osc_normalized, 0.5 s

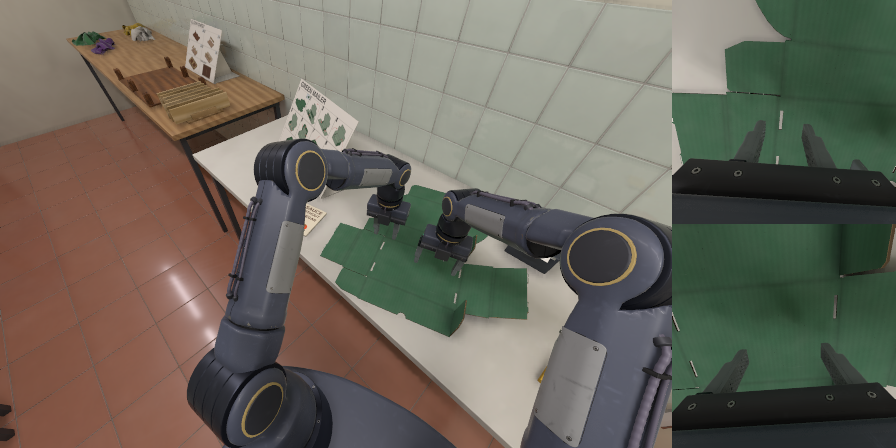R 534 -41 60, -1 -1 -100, 0 -100 1, 90. L 588 118 59, 0 -6 -100, 0 -100 6, 45. Base. Camera 46 34 683, 61 28 -74, 42 -91 0

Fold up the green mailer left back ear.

[-0.008, -0.002, -0.285, 0.000, 0.000, 0.000, -1.00, 0.337, 0.351, -0.137, -0.016, 0.001, 0.000, 0.19, 0.000, 0.000, 0.000]
